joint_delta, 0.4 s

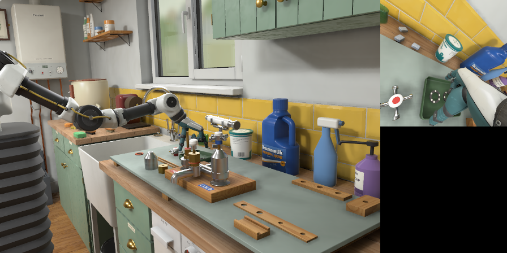R joints 49 10 50 -4 -64 18, 672 -365 90, 0 0 -100, 92 -38 0, 71, tips 15 -12 123, 15 105 124, 6 44 75, -10 40 66, -22 39 59. Torso joints 455. Base. Camera -172 -1388 416, 62 76 -18, 77 -64 -4

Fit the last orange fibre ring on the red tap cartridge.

R461498588552463423468t500520494i501475486m500500500r500500499l500500499 B500500500
